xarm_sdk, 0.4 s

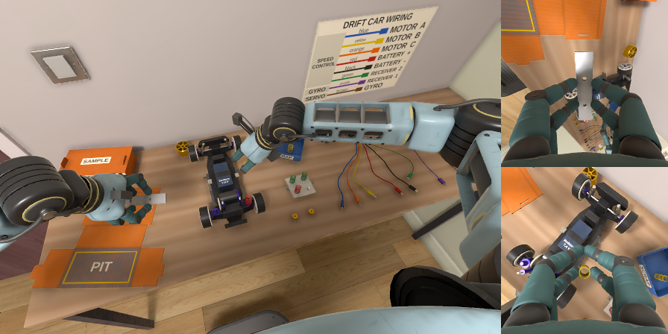R 519 -121 157, 38 33 -87, 64 -77 -1, 0, tips 19 -7 130, 19 7 130, -19 15 131, -19 -15 131. L 436 139 203, 37 -27 -89, 88 -22 43, 18, tips 19 17 131, 19 -17 131, -19 -16 131, -19 18 131. Base. Head -17 53. Camera 125 -22 655, 58 -18 -80, -29 -96 0
right.set_servo_cartesian([518.5, -121.0, 157.3, -179.5, -30.0, 39.7])
right.set_gripper_position(0)
right.move_thumb(18.6, -6.7, 130.3)
right.move_index(18.6, 6.6, 130.3)
right.move_middle(-18.6, 15.3, 130.6)
right.move_ring(-18.6, -14.9, 130.6)
left.set_servo_cartesian([436.4, 139.4, 203.5, 154.4, 8.7, 71.6])
left.set_gripper_position(135)
left.move_thumb(18.6, 16.8, 130.9)
left.move_index(18.6, -17.2, 130.8)
left.move_middle(-18.6, -16.0, 131.3)
left.move_ring(-18.6, 17.5, 130.9)
base.move(0.0, 0.0, 0.0)
head.move(-17.1, 52.7)

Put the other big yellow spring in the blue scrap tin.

right.set_servo_cartesian([585.2, -214.1, 158.3, -180.1, -29.8, 24.3])
right.move_thumb(18.6, -5.1, 129.7)
right.move_index(18.6, 3.3, 128.6)
right.move_middle(-18.6, 11.0, 129.0)
right.move_ring(-18.6, -10.6, 129.0)
left.set_servo_cartesian([436.5, 139.4, 203.5, 154.4, 8.7, 71.6])
left.set_gripper_position(18)
left.move_thumb(18.6, 12.4, 129.7)
left.move_index(18.6, -9.8, 128.6)
left.move_middle(-18.6, -7.2, 128.4)
left.move_ring(-18.6, 10.1, 128.7)
